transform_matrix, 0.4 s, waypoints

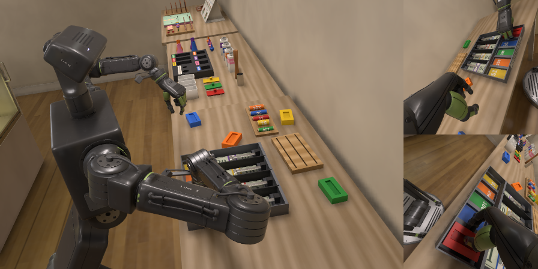R 281 -77 38, -7 -26 -96, 25 93 -27, 13, tips 15 33 125, 24 61 125, 6 61 125, -10 43 56, -22 42 51. L 354 339 182, 0 -1 -100, -63 78 0, 14, tips 15 -26 124, 16 -68 125, 6 -43 74, -10 -41 66, -21 -39 60. Base. Camera 65 -896 847, 25 81 -53, 92 -37 -12
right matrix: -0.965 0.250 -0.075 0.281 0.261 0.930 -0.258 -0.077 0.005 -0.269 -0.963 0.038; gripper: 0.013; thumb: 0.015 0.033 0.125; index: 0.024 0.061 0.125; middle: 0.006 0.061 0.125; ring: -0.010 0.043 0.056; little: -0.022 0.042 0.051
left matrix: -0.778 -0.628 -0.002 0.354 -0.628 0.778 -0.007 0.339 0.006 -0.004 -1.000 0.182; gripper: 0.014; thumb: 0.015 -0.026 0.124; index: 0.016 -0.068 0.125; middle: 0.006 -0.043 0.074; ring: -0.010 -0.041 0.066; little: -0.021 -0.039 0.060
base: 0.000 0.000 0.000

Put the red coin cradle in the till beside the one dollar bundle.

right matrix: -0.962 0.262 -0.070 0.281 0.271 0.927 -0.260 -0.077 -0.003 -0.269 -0.963 0.036; gripper: 0.021; thumb: 0.016 0.031 0.124; index: 0.024 0.066 0.125; middle: 0.006 0.066 0.125; little: -0.021 0.040 0.053
left matrix: -0.780 -0.626 -0.003 0.354 -0.626 0.780 -0.004 0.339 0.005 -0.001 -1.000 0.182; gripper: 0.015; index: 0.015 -0.067 0.125; middle: 0.006 -0.044 0.074
base: 0.000 0.001 0.000
